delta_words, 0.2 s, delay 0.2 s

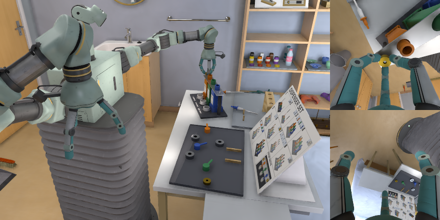R -198 362 561, 0 100 0, 30 0 95, 142, tips 0 -82 147, 71 41 147, -71 41 147. L 248 579 1567, 0 100 0, -2 0 -100, 23, tips 0 19 146, 17 -9 146, -17 -9 146. Base. Camera 1537, -1 47 88, 100 2 0

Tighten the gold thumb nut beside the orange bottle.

R right 0t500500500 L right 0 cw 38 open 1t500502500i501499500m499499500 B500500500
